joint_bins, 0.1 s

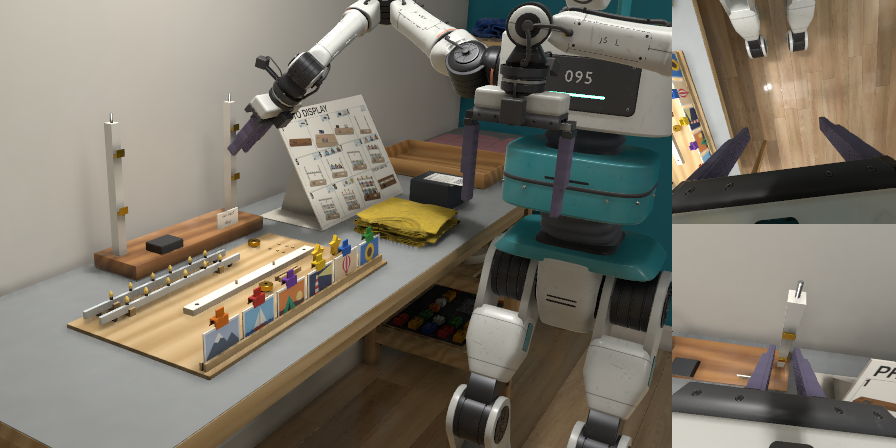R joints 45 125 -71 119 -125 67 107, 201 -725 200, 0 -69 -73, -100 1 0, 32. L joints 103 11 -85 85 102 -98 76, 440 -5 262, 0 0 -100, 0 100 0, 128. Torso joints 342. Base. Camera 1504 334 574, -81 -49 -31, -53 85 3

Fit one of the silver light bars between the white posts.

128 125 136 131 133 136 120 48 128 128 128 128 128 128 128 255 128 128 128 128
